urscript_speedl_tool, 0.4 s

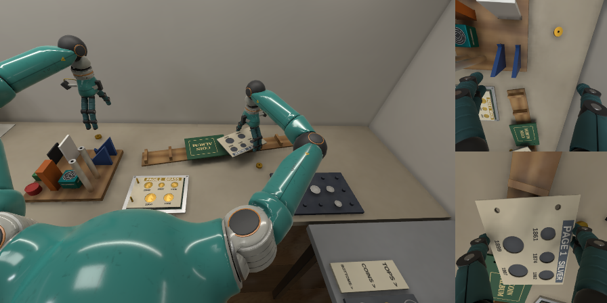R 124 582 707, 0 100 0, 53 0 -85, 126, tips 0 -76 145, 12 68 147, -12 68 147. L -459 463 671, 0 100 0, -6 0 100, 126, tips 0 83 140, 12 -82 142, -12 -82 142. Base. Camera 651, 4 68 73, 100 -6 0

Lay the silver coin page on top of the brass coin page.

speedl(in_tool([-0.204, 0.009, -0.007, 0.00, -0.02, -1.23]), a=5) # right
rq_move(29) # right
set_thumb([0.000, 0.000, 0.000]) # right
set_index([0.000, 0.000, 0.000]) # right
set_middle([0.000, 0.000, 0.000]) # right
speedl(in_tool([0.000, 0.000, 0.000, 0.00, 0.00, 0.00]), a=5) # left
rq_move(1) # left
set_thumb([0.000, 0.000, 0.000]) # left
set_index([0.000, 0.000, 0.000]) # left
set_middle([0.000, 0.000, 0.000]) # left
set_base([0.000, 0.000, 0.000])
